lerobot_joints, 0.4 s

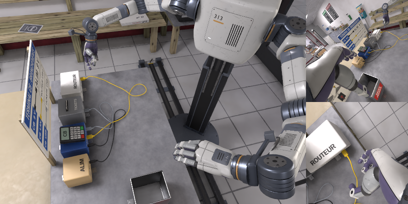R joints -48 51 47 89 82 -70 86, 296 -615 927, 53 62 -58, -16 -60 -78, 41, tips 13 8 117, 15 85 118, 6 44 74, -10 40 66, -21 39 59. L joints 74 20 -46 49 107 -90 -62, 652 93 1179, -12 -33 -94, -2 94 -33, 96, tips 15 12 123, 21 -106 124, 4 -106 125, -13 -107 122, -28 -104 102. Torso joints 818. Base. Camera 976 84 1774, -58 -26 -77, -47 88 6
{"right_j1.pos": -47.5, "right_j2.pos": 50.8, "right_j3.pos": 46.6, "right_j4.pos": 88.8, "right_j5.pos": 81.5, "right_j6.pos": -69.8, "right_j7.pos": 86.4, "right_grip.pos": 43, "right_thumb_x.pos": 13.4, "right_thumb_y.pos": 8.5, "right_thumb_z.pos": 117.4, "right_index_x.pos": 14.7, "right_index_y.pos": 85.2, "right_index_z.pos": 118.5, "right_middle_x.pos": 6.3, "right_middle_y.pos": 43.7, "right_middle_z.pos": 74.3, "right_ring_x.pos": -9.8, "right_ring_y.pos": 40.3, "right_ring_z.pos": 65.7, "right_little_x.pos": -21.0, "right_little_y.pos": 39.5, "right_little_z.pos": 59.0, "left_j1.pos": 74.3, "left_j2.pos": 20.4, "left_j3.pos": -45.7, "left_j4.pos": 49.1, "left_j5.pos": 107.0, "left_j6.pos": -90.0, "left_j7.pos": -61.6, "left_grip.pos": 100, "left_thumb_x.pos": 15.1, "left_thumb_y.pos": 12.0, "left_thumb_z.pos": 123.1, "left_index_x.pos": 21.1, "left_index_y.pos": -105.7, "left_index_z.pos": 124.2, "left_middle_x.pos": 4.0, "left_middle_y.pos": -106.2, "left_middle_z.pos": 125.3, "left_ring_x.pos": -12.5, "left_ring_y.pos": -106.9, "left_ring_z.pos": 121.6, "left_little_x.pos": -28.1, "left_little_y.pos": -104.4, "left_little_z.pos": 102.2, "t1.pos": 818.2, "forward.pos": 0.0, "left.pos": 0.0, "turn_left.pos": 0.0}

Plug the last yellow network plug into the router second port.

{"right_j1.pos": -49.1, "right_j2.pos": 38.7, "right_j3.pos": 58.6, "right_j4.pos": 107.1, "right_j5.pos": 70.5, "right_j6.pos": -78.0, "right_j7.pos": 77.1, "right_grip.pos": 43, "right_thumb_x.pos": 15.3, "right_thumb_y.pos": 8.5, "right_thumb_z.pos": 117.2, "right_index_x.pos": 14.8, "right_index_y.pos": 85.2, "right_index_z.pos": 118.5, "right_middle_x.pos": 6.3, "right_middle_y.pos": 43.7, "right_middle_z.pos": 74.4, "right_ring_x.pos": -9.9, "right_ring_y.pos": 40.3, "right_ring_z.pos": 65.7, "right_little_x.pos": -21.4, "right_little_y.pos": 39.7, "right_little_z.pos": 58.7, "left_j1.pos": 74.4, "left_j2.pos": 20.3, "left_j3.pos": -45.7, "left_j4.pos": 48.9, "left_j5.pos": 106.9, "left_j6.pos": -90.0, "left_j7.pos": -61.6, "left_grip.pos": 100, "left_thumb_x.pos": 15.1, "left_thumb_y.pos": 12.0, "left_thumb_z.pos": 123.1, "left_index_x.pos": 21.1, "left_index_y.pos": -105.7, "left_index_z.pos": 124.2, "left_middle_x.pos": 4.0, "left_middle_y.pos": -106.2, "left_middle_z.pos": 125.3, "left_ring_x.pos": -12.5, "left_ring_y.pos": -106.9, "left_ring_z.pos": 121.6, "left_little_x.pos": -28.1, "left_little_y.pos": -104.4, "left_little_z.pos": 102.2, "t1.pos": 818.1, "forward.pos": 0.0, "left.pos": 0.0, "turn_left.pos": 0.0}
